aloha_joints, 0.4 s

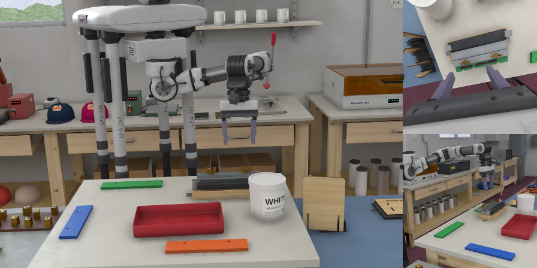R joints -61 101 80 109 79 89 159, 721 31 996, 10 -7 -99, -47 -88 1, 73. Torso joints 622. Camera 1985 -743 1422, -86 44 -26, 46 89 -4
[-1.073, 1.755, 1.398, 1.902, 1.370, 1.554, 2.770, 0.66, 0.622]

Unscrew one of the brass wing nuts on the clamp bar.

[-0.990, 1.719, 1.522, 1.791, 1.405, 1.583, 2.822, 0.41, 0.622]
